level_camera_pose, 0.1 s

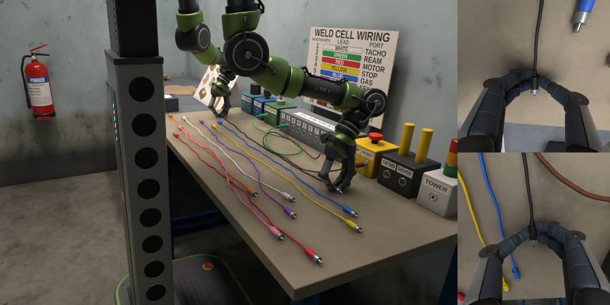R 300 421 839, 1 100 0, 91 -1 42, 8, tips 0 -14 144, 12 11 146, -12 11 146. L -33 421 1558, 0 100 0, -89 0 -45, 7, tips 0 14 144, 12 -9 145, -12 -10 145. Base. Camera 436, 1 37 93, 100 -2 0
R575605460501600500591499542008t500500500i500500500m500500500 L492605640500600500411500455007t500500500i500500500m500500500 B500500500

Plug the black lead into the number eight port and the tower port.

R575602460506600503590493542001t500527485i500479490m500479490 L492600639504600502411505455000t500473485i500521489m500522489
